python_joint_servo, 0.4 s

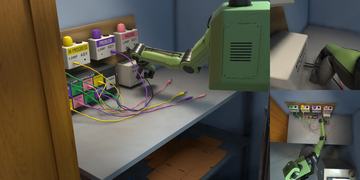R joints 28 43 63 -88 117, 498 -630 872, 37 -17 -91, -61 -79 -10, 9, tips 18 30 106, 18 64 108, 6 43 74, -10 41 66. Torso joints 706. Base. Camera 98 1000 1455, 25 -90 -36, -97 -24 -6
arm.servo_j([0.492, 0.744, 1.096, -1.544, 2.035])
arm.gripper.move(0.009)
arm.move_thumb(0.018, 0.030, 0.106)
arm.move_index(0.018, 0.064, 0.108)
arm.move_middle(0.006, 0.043, 0.074)
arm.move_ring(-0.010, 0.041, 0.066)
torso.move(0.706)
base.move(0.000, 0.000, 0.000)

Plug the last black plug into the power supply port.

arm.gripper.move(0.001)
arm.move_thumb(0.018, 0.034, 0.106)
arm.move_index(0.018, 0.057, 0.108)
arm.move_middle(0.006, 0.044, 0.074)
